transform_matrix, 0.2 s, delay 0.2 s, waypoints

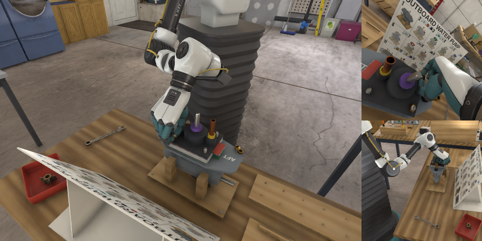R 418 -457 191, 0 0 -100, 48 -88 0, 3, tips 17 33 105, 18 60 107, 7 43 71, -10 40 63, -21 39 57. Base. Camera 781 -631 562, -70 38 -61, 47 88 1
matrix: 0.880 0.476 -0.003 0.418 0.476 -0.880 -0.002 -0.457 -0.004 0.000 -1.000 0.191; gripper: 0.003; thumb: 0.017 0.033 0.105; index: 0.018 0.060 0.107; middle: 0.007 0.043 0.071; ring: -0.010 0.040 0.063; little: -0.021 0.039 0.057
base: 0.000 0.000 0.000

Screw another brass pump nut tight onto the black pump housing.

matrix: 0.389 0.921 0.000 0.417 0.921 -0.389 -0.005 -0.460 -0.004 0.001 -1.000 0.191; gripper: 0.005; thumb: 0.018 0.030 0.106; index: 0.018 0.058 0.108; middle: 0.006 0.043 0.074; ring: -0.010 0.040 0.066; little: -0.021 0.039 0.059
